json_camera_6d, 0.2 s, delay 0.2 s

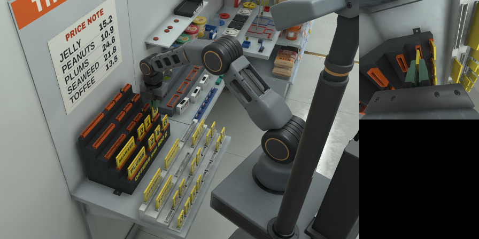R -100 -61 1460, 0 74 67, 92 26 -29, 5. Base. Camera 1897, 0 -75 -66
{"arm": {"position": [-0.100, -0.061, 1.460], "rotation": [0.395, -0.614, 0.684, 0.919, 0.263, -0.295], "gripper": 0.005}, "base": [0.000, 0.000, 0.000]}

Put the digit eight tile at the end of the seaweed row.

{"arm": {"position": [-0.099, -0.056, 1.464], "rotation": [0.395, -0.614, 0.684, 0.919, 0.263, -0.295], "gripper": 0.000}, "base": [0.000, 0.000, 0.000]}
